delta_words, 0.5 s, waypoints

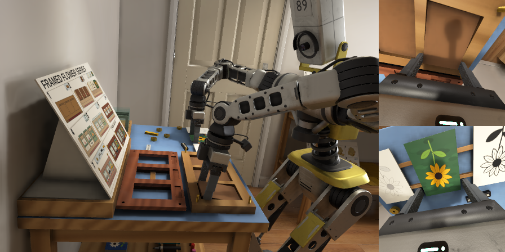R 58 382 1136, 0 100 0, 15 0 -99, 93. L 80 367 679, -16 99 -2, 10 0 -99, 84. Base. Camera 403, 3 28 96, 99 -10 0

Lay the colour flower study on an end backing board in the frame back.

R up 3 tipaway 0 close 13 L right 1 up 3 near 1 open 15
